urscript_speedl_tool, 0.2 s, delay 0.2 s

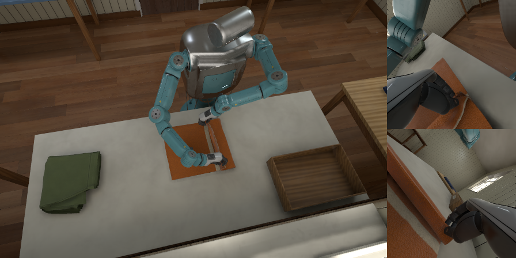R 180 1156 369, 43 89 -11, 88 -39 26, 1, tips 16 42 123, 23 58 125, 4 58 125. L 108 1156 627, 13 99 3, 97 -13 20, 1, tips 15 -41 123, 17 -58 125, 4 -56 124. Base. Camera 1208, 2 89 45, 100 -3 0

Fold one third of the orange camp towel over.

speedl(in_tool([0.007, -0.025, 0.026, 0.00, 0.00, 0.00]), a=5) # right
rq_move(255) # right
set_thumb([0.000, 0.000, 0.000]) # right
set_index([0.000, 0.000, 0.000]) # right
set_middle([0.000, 0.000, 0.000]) # right
speedl(in_tool([-0.001, -0.016, 0.030, -0.02, 0.00, 0.00]), a=5) # left
rq_move(255) # left
set_thumb([0.000, 0.000, 0.000]) # left
set_index([0.000, 0.000, 0.000]) # left
set_middle([0.000, 0.000, 0.000]) # left
set_base([0.000, 0.000, 0.00])
